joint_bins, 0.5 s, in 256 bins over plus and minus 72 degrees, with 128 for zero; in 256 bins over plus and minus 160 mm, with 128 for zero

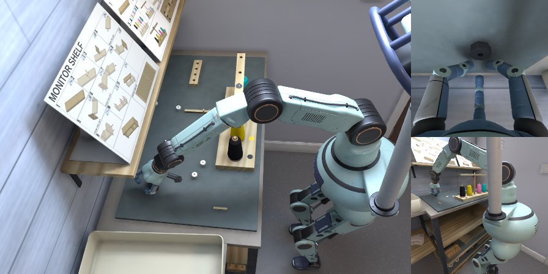R joints -11 50 70 -25 23 -24, 731 109 903, 53 -4 -85, 49 83 27, 26, tips 0 -21 147, 18 11 146, -19 11 146. Torso joints 283. Base. Camera 374 771 2053, 10 -61 -79, -100 -6 -8

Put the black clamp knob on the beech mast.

127 126 135 121 124 136 47 128 128 128 128 128 128 128 128 128 128 128 128 128
